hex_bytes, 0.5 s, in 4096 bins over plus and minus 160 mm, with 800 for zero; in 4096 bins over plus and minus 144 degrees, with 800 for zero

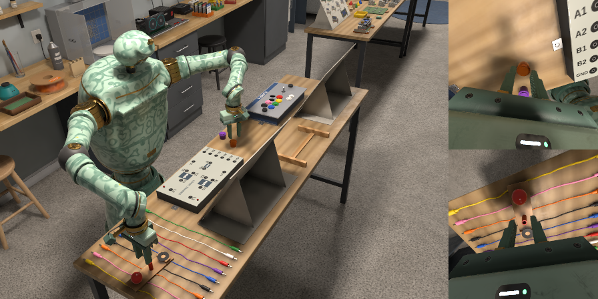R -290 956 849, 0 100 -1, -79 1 61, 30. L -2 969 1540, -1 100 0, -93 -1 -37, 30. Base. Camera 1035, -3 56 83, 100 5 0

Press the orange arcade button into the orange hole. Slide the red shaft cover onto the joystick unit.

7577FA9B3800800800B9A79682293F800800800BA6800800800
